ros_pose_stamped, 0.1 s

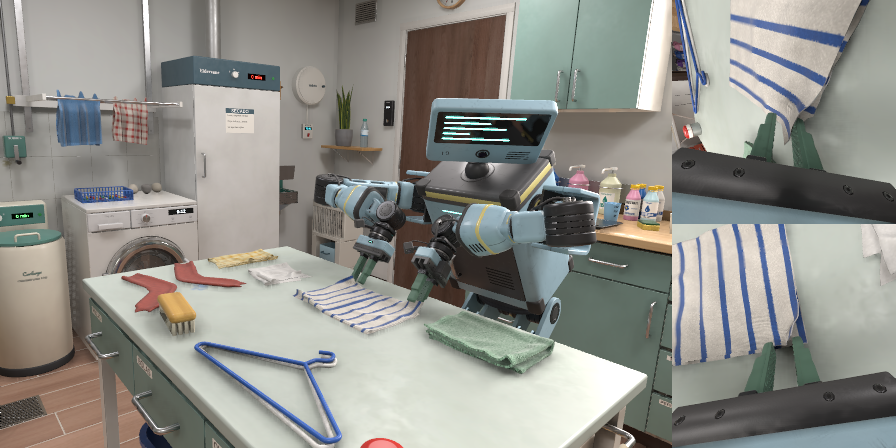R 493 -122 881, 59 0 -81, 1 -100 1, 22. L 522 114 892, 69 10 -72, -72 0 -69, 20. Base. Camera 1402 835 1300, -64 -74 -20, -76 65 3
right_pose: {position: {x: 0.4935, y: -0.1217, z: 0.8815}, orientation: {x: 0.951, y: 0.005, z: 0.308, w: 0.001}}
right_gripper: {position: 0.0222}
left_pose: {position: {x: 0.5219, y: 0.1137, z: 0.8924}, orientation: {x: -0.668, y: 0.643, z: -0.228, w: 0.296}}
left_gripper: {position: 0.0203}
base: {forward: 0.0000, left: 0.0000, turn_left: 0.000}

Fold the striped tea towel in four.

right_gripper: {position: 0.0223}
left_pose: {position: {x: 0.5250, y: 0.1139, z: 0.8944}, orientation: {x: -0.668, y: 0.643, z: -0.229, w: 0.296}}
left_gripper: {position: 0.0218}
